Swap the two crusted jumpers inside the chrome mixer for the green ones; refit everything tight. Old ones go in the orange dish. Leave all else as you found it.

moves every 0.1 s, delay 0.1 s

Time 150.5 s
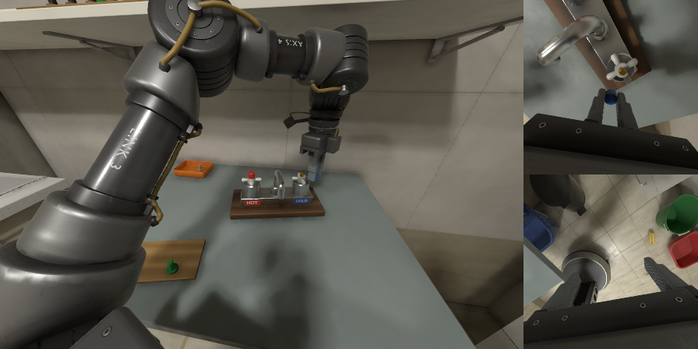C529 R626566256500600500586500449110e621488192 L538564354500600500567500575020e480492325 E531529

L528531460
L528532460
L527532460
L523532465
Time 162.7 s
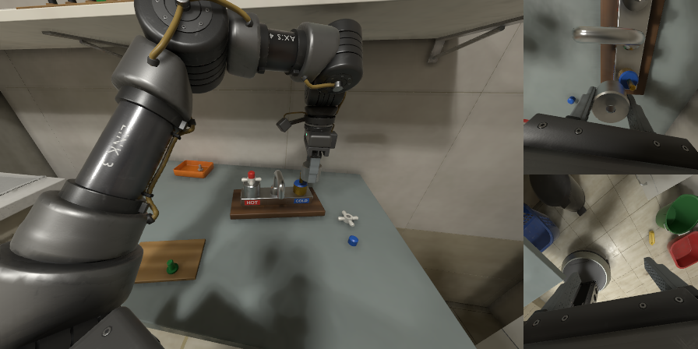C529 R627566256500600500586500449110e621488192 L535563353500600500512500599051e476491325 E531529

L512547467
L511548469
L510545474
L506534483
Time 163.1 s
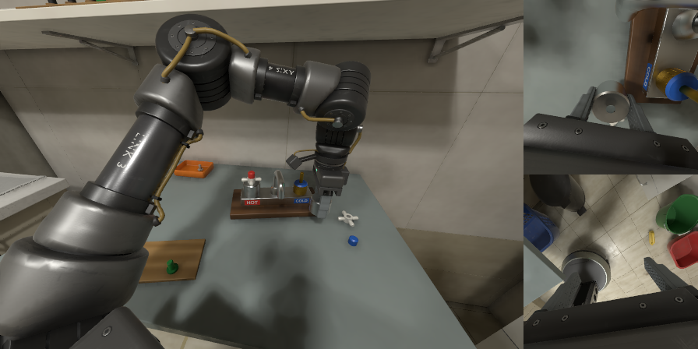C529 R626566256500600500586500449110e621488192 L540581340500600500512500599051e477499332 E531529

L503523492
L501511497
L500505499500500500518
hold
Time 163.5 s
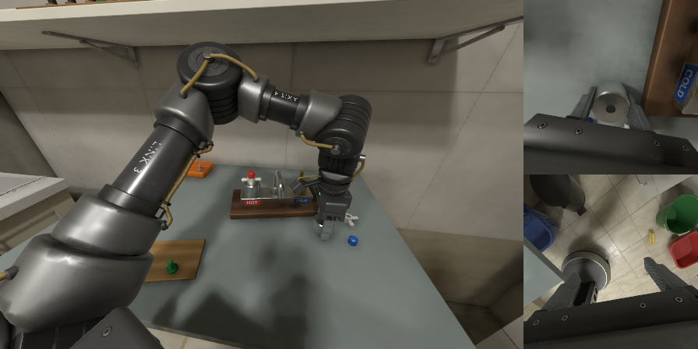C529 R626566256500600500586500449110e621488192 L542592335500600500513500599051e480505336 E531529

hold
hold
hold
hold
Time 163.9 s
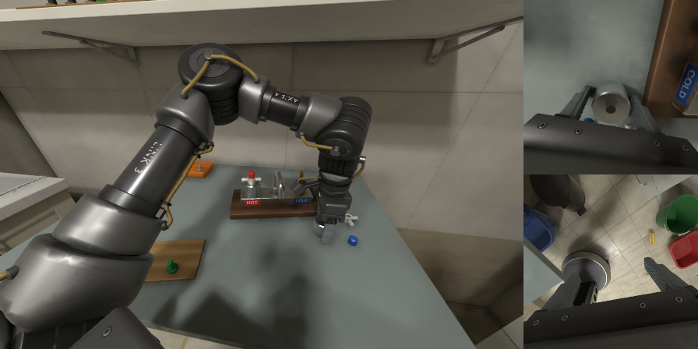C529 R626566256500600500586500449110e621488192 L542592335500600500513500599069e480505336 E531529

L499489500
L499478500
L499469501500501500500
L499466504500502500500e495480484
